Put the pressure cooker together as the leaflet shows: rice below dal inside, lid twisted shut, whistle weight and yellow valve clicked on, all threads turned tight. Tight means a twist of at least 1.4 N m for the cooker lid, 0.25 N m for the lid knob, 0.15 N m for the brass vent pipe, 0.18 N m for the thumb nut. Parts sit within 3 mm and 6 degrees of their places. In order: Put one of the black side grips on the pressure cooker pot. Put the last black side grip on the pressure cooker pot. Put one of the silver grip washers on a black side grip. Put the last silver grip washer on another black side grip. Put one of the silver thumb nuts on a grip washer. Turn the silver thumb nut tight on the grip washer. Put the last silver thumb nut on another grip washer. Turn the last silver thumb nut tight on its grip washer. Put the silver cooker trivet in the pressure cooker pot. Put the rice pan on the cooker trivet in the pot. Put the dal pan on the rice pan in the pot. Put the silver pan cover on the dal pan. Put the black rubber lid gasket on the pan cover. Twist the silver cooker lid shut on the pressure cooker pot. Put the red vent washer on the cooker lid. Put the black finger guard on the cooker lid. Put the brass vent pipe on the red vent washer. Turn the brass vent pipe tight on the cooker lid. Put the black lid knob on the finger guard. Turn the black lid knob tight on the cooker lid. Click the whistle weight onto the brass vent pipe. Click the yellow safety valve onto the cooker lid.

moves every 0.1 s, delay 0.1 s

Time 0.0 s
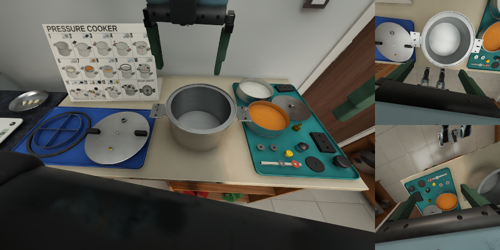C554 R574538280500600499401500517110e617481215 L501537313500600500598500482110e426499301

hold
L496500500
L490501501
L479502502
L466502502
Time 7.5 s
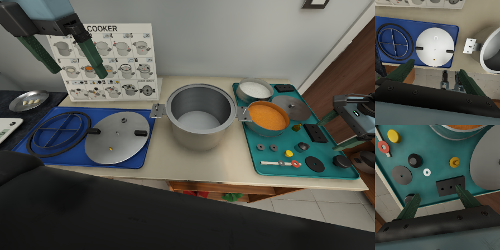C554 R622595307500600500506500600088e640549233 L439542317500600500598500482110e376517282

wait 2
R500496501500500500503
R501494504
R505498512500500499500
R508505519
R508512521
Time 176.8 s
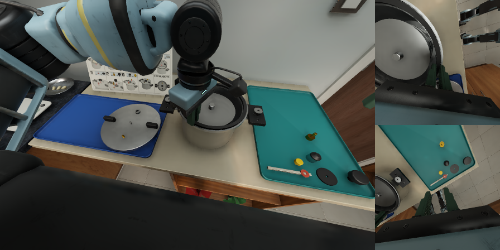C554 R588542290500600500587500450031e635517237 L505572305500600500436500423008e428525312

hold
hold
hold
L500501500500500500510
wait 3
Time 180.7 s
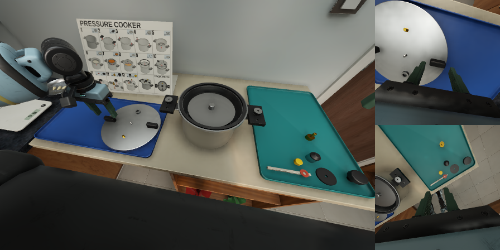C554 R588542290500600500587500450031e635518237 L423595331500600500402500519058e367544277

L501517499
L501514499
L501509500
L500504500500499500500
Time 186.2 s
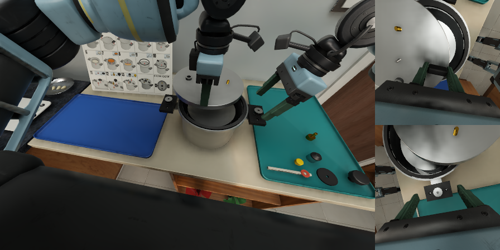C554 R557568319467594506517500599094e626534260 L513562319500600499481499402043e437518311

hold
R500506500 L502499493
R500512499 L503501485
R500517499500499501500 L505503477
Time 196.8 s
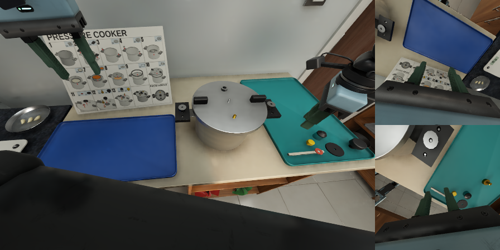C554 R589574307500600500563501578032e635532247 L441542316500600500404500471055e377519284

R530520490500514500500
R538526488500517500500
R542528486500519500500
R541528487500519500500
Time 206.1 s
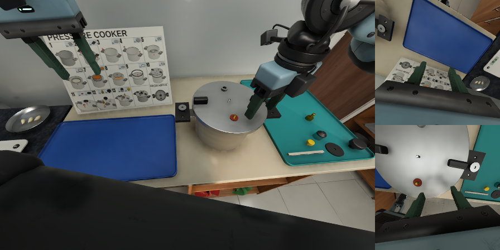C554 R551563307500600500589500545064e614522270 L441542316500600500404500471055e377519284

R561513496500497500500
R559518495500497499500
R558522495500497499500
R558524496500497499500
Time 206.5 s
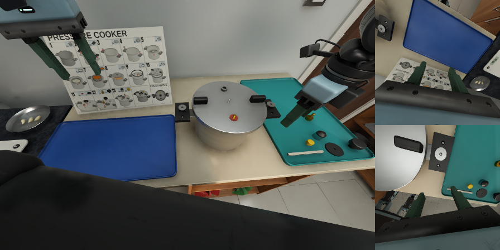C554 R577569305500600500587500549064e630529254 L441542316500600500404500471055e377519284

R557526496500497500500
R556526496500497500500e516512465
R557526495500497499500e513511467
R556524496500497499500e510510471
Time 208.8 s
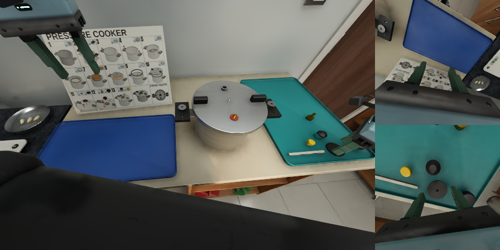C554 R633601300500600500582500558064e643543224 L441541316500600500404500471055e377518284

R500505500
hold
R500501500
hold
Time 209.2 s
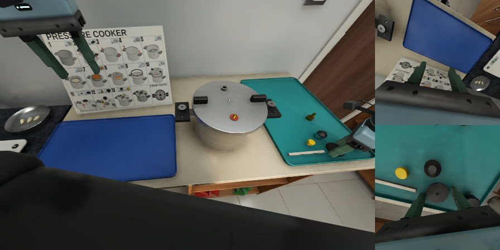C554 R633605300500600500582500558064e643543224 L441541316500600500404500471055e377518284

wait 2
R500500500500499500460
R500500500500499500460
R500500500500500500460
R500500500500500500490
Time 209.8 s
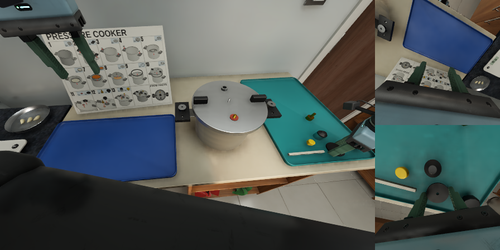C554 R633605300500600500581500558053e643543224 L441541316500600500404500471055e377518284

R500500500500500500490
R500500500500500500490
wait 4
R500493500
R499484500
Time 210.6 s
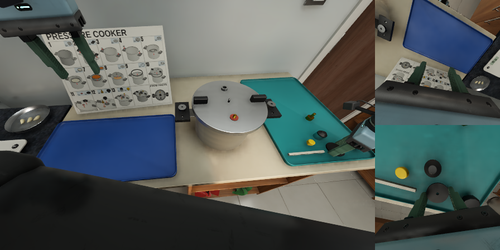C554 R633605300500600500581500558052e643543224 L441541316500600500404500471055e377518284

R496471501
R489464501
R474464505
R460469508e496489517
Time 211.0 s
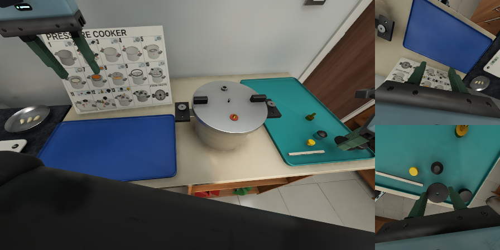C554 R630592301500600500581500558052e643541224 L441541316500600500404500471055e377518284

R450473510e494487523
R445474511500501500500
R444476510
R444474511
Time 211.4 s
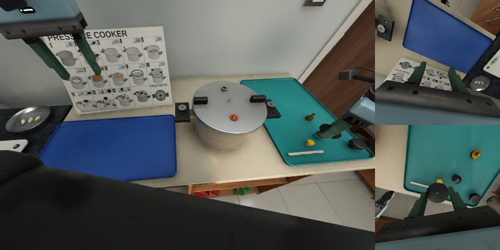C554 R608581305500600500582500558052e640537234 L441542316500600500404500471055e377519284

R444474510
R443474510e481482535
R443475511
R443476511
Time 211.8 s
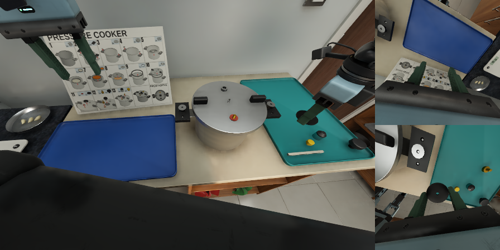C554 R584569310501600500582500558052e633531249 L441542316500600500404500471055e377519284

R442480511
R441483511e465483535
R441488512e462485534
R442492511e461488531
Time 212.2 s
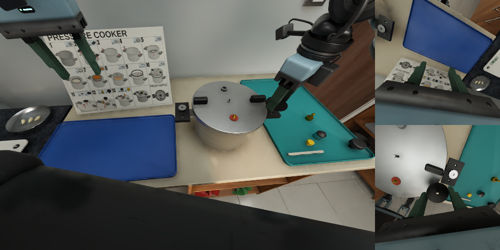C554 R559561314501600500582500558052e619524266 L441542316500600500404500471055e377519284

R451497509e465494526
R462498507e472494518
R476501505
R486500503
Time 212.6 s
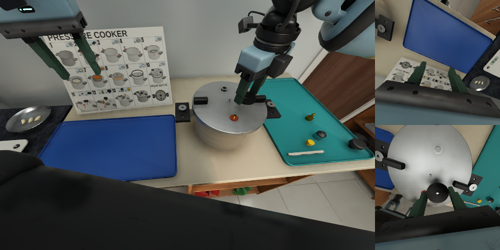C554 R540560318501600500582499558052e604520277 L441542316500600500404500471055e377519284

R493500501
R497500501
hold
R500500500
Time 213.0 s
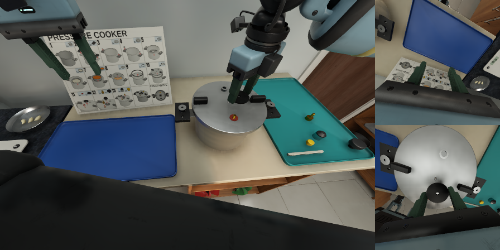C554 R537560319501600500582499558052e601520279 L441542316500600500404500471055e377519284

hold
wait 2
R497504505
R493509511500500501500
R491512513
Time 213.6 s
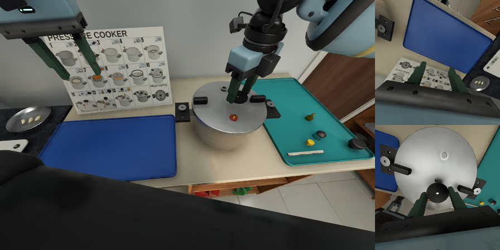C554 R536561320500600500582500558052e600520279 L441542316500600500404500471055e377519285

R492513512
R495512507
R498510503
R500505500
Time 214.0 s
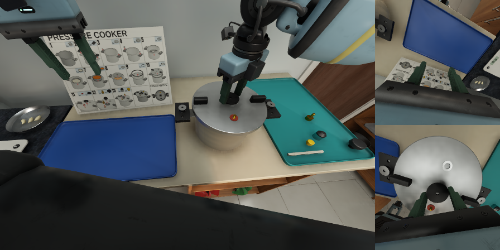C554 R533566324500600500582500558052e597523282 L441542316500600500404500471055e377519284

R500503500
hold
hold
hold
R500503499
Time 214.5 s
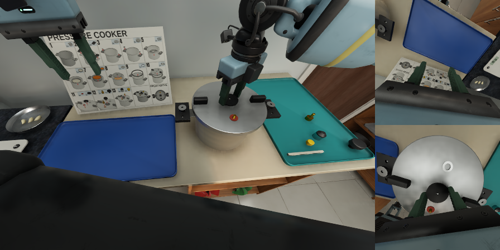C554 R533567324500600500582500558052e597524282 L441542316500600500404500471055e377519284

R500506499
R500507500
R500505500
R500503500
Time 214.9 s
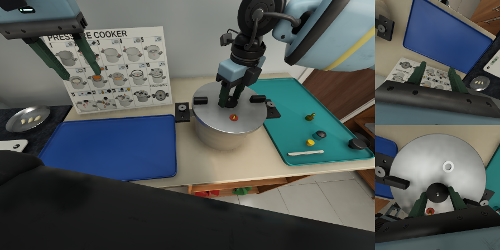C554 R533570324500600500582500558052e597524282 L441542316500600500404500471055e377519284

R500502500500500500510
R500501500500500500509
hold
hold
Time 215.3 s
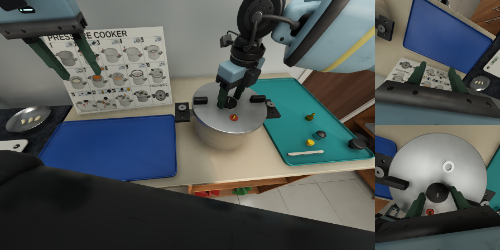C554 R533570324500600500582500558062e597525282 L441542316500600500404500471055e377519284

hold
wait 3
R500493500
R500484500500500500471
R502477500501499500500
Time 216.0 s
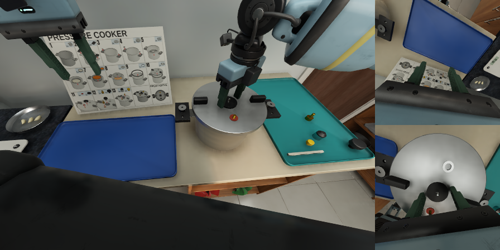C554 R533568324500600500582500558055e597525282 L441542316500600500404500471055e377519284

R506477501500498500500
R520484503500496500500
R535493505500493500500
R551498506500489499500
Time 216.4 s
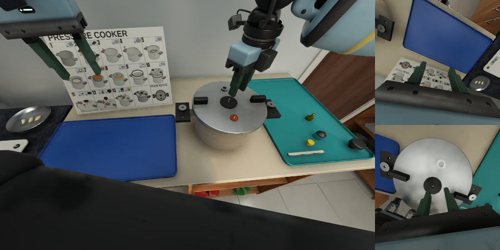C554 R539560325500600500579500562032e599521280 L441542316500600500404500471055e377519284

R561501508500487499500
R565504508500486500500
R565508508500485500500e531507477
R564513509500486499500
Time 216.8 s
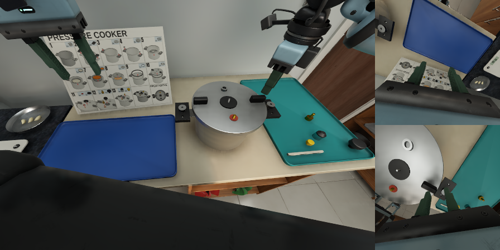C554 R564561328499600500566500576032e612524273 L441542316500600500404500471055e377519284

R562519509500486499500
R559526508500486499500
R558531507500487499500
R557532507500488499500
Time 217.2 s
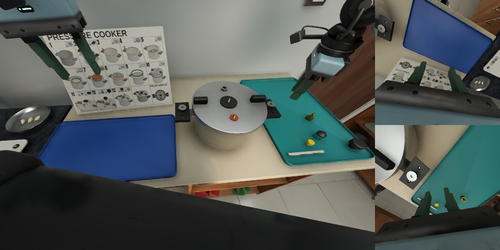C554 R590570331500600500549500587032e622529264 L441542316500600500404500471055e377519284

R556533507500487500500
R556533507500487500500
R555532508500488499500
R548528507500489499500
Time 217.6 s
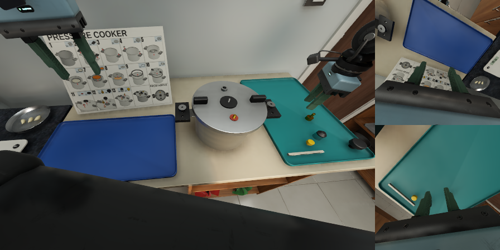C554 R615584334499600500532501595032e627537259 L441542316500600500404500471055e377519284

R539524505500491499500
R525516503501494499500
R514510502501496499500
R507504502
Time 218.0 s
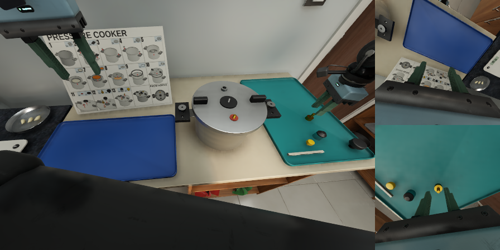C554 R629593336500600500521500598032e627541259 L441542316500600500404500471055e377519284

R503502501
R500501500500500500500
hold
R500500500
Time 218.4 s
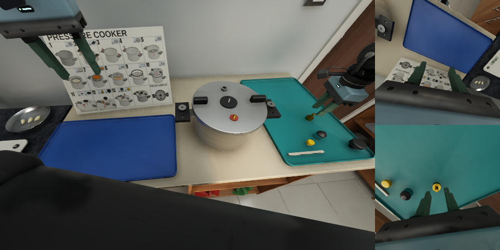C554 R630594336500600500520500598032e627542259 L441542316500600500404500471055e377519284

hold
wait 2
R500505500500505500500
R500512499500509500500
R499519499500512500500
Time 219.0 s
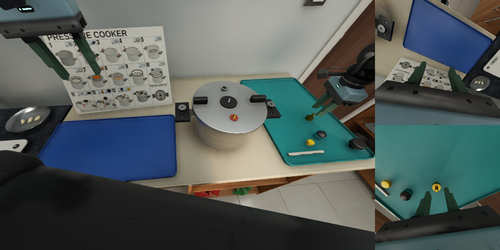C554 R631595337500600500523500597032e627542259 L441542316500600500404500471055e377519284

R500522499500513500500
R500519500500509501500
R500512500500504501500
R499506500500501500500
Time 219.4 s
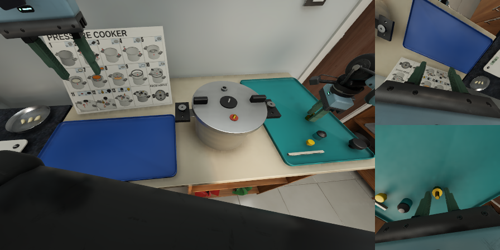C554 R630603336500600500538500592032e627546259 L441542316500600500404500471055e377519284

R499503500
R500502500
hold
hold
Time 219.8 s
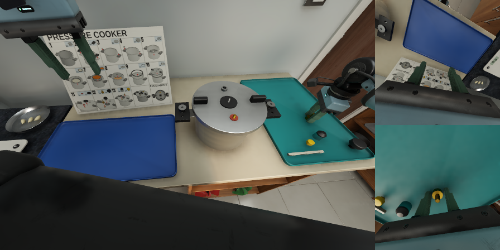C554 R630605336500600500539500592032e627546259 L441542316500600500404500471055e377519284

hold
R500499500500500500468
hold
hold
hold
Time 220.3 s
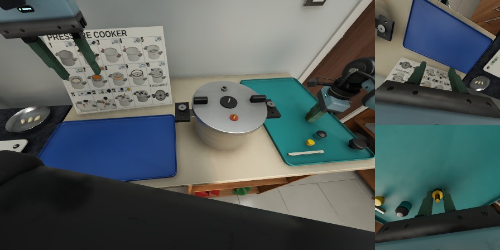C554 R630605336500600500539500592023e627546259 L441542316500600500404500471055e377519284

hold
hold
R498493499500499500500e501493500
R493485498500496500500
R482478495500487500500
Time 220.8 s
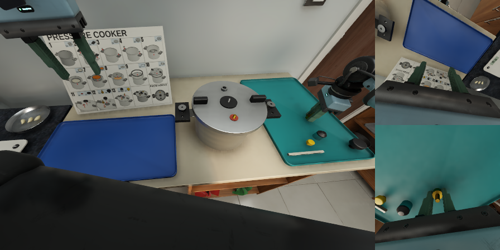C554 R630603336500600500538500593022e627545259 L441542316500600500404500471055e377519284

R468475492500478500500
R457469489500470500500
R450465487499465500500
R448462486499463500500
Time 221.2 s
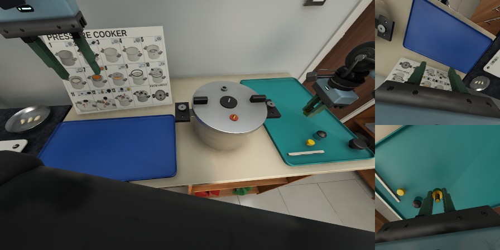C554 R615591332500600501503499600022e629541256 L441542316500600500404500471055e377519284

R447462486499462500500
R447463487499463500500
R447463487500463500500
R447464486500463500500e487480513
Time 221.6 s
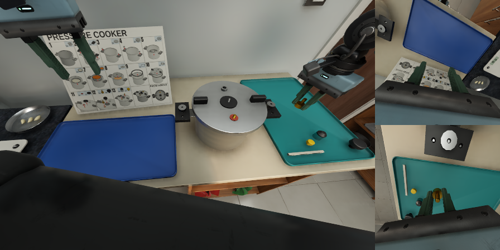C554 R593575326500600500450500587022e628535258 L441542316500600500404500471055e377519284

R448464486499463500500
R453470488499467500500
R457478489499469501500e484484514
R453488488500467500500e482483513
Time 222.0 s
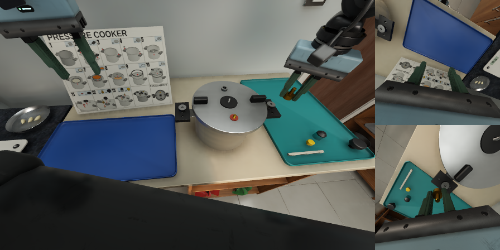C554 R572561321500600500413500550022e622527264 L441542316500600500404500471055e377519284

R446496486500462500500e478488517 Le499498498
R441500485500459500500e474495522 Le500503501
R441502485499458500500e470498524
R450499487500465500500
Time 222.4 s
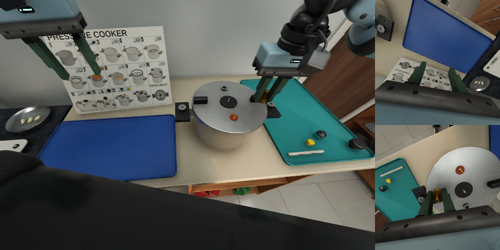C554 R549559315500600500400500495022e612522272 L441542316500600500404500471055e377519284

R461502489500473500500
R476500493500483501500
R487500497500490501500
R494500499500495500500
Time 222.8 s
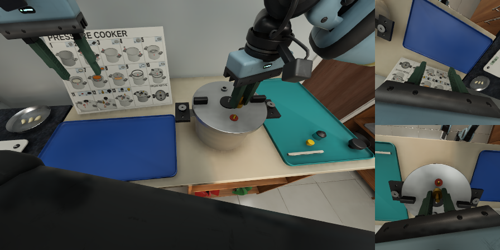C554 R534560311500600500408500460022e602522279 L441542316500600500404500471055e377519285

R497500499500498500500
hold
R500500500500500500500
hold
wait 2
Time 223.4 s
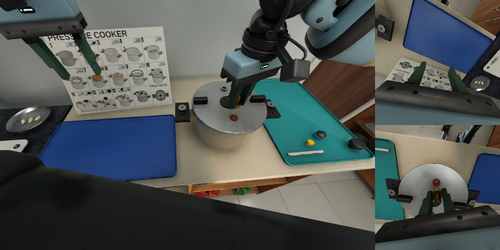C554 R533560311500600500410500457022e601522279 L441542316500600500404500471055e377519285

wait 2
R502505497
R503511494
R503514494
R502513495
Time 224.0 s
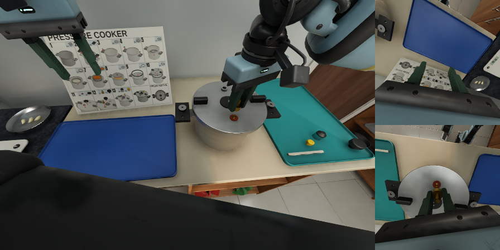C554 R533562310500600500410500457022e602523279 L441542316500600500404500471055e377519285

R502511497
R501508499
R500505500
R500503500
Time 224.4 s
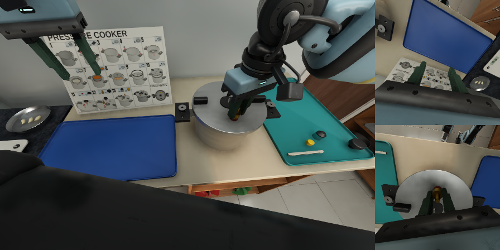C554 R534567308500600500410500457022e604526279 L441542316500600500404500471055e377519285

hold
hold
hold
R499502500
R499504500500504500500
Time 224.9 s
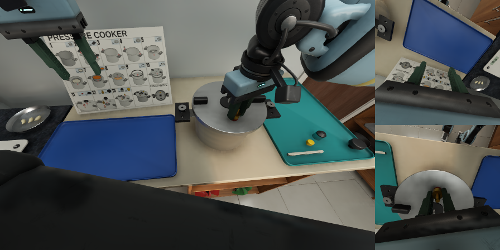C554 R534568308500600500410500457022e604526279 L441542316500600500404500471055e377519285

R500503500500524500500
R500502500500545501500e502492497
R500502500500557501500
R500502500500559501500
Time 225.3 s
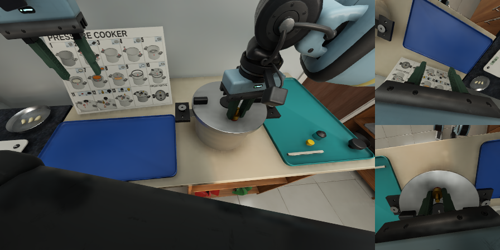C554 R534568308500600500401500489022e604525278 L441542316500600500404500471055e377519285

R500502500499559501500e501492498
R500502500499559501500
R500502500500560501500e501490496
R500502500500559501500
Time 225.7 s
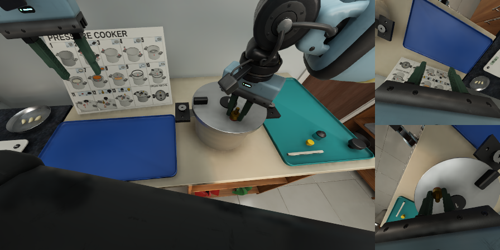C554 R534569308501600500428501569022e604522278 L441542316500600500404500471055e377519285

R500502500500559501500e501488495
R500502500500559501500
R501502500500560501500
R501502500500559501500
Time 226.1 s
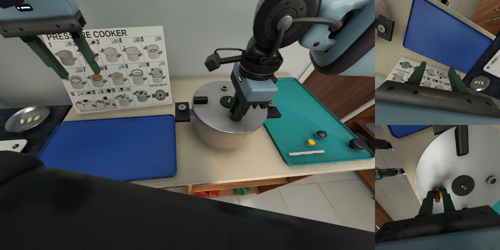C554 R534568308501600500506500600022e603516276 L441542316500600500404500471055e377519285

R501502500500559501500e500489495
R501503499500559501500
R501503499500559501500e498485494
R501503499500559500500
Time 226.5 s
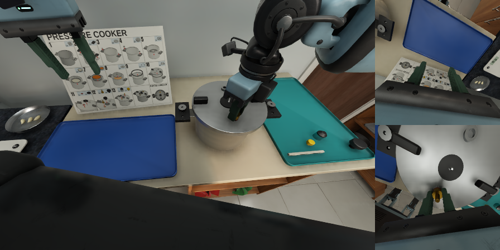C554 R534568308500600500580500559022e603511274 L441542316500600500404500471055e377519285

R501503499500559500500
R501503499500559501500
R501503499499559501500e496486494
R501503499499558501500
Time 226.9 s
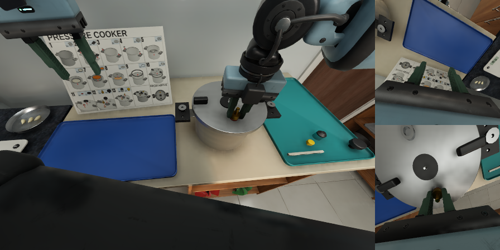C554 R534568308500600500597500477022e602506272 L441542316500600500404500471055e377519285

R501503499499559500500
R501503499499559500500
R501503499500559501500e492484493
R501503499500556501500
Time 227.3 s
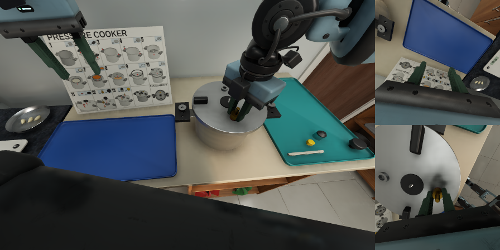C554 R534568308500600500546500411022e599499269 L441542316500600500404500471055e377519285

R501503499499535500500
R501503499500513500500
R501503499500502500500
hold
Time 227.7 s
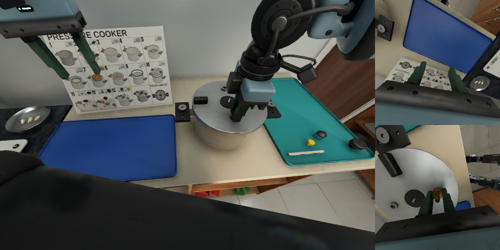C554 R534568308500600500494500400022e597495267 L441542316500600500404500471055e377519285

R501503499500500500510
hold
hold
hold
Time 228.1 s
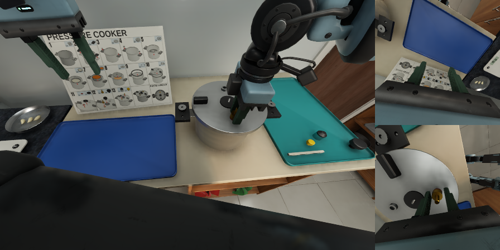C554 R534569308500600500494500400032e597495267 L441542316500600500404500471055e377519285

R499500500500496500500
R499499500500476500500
R500499501500455500500
R501500501500444500500
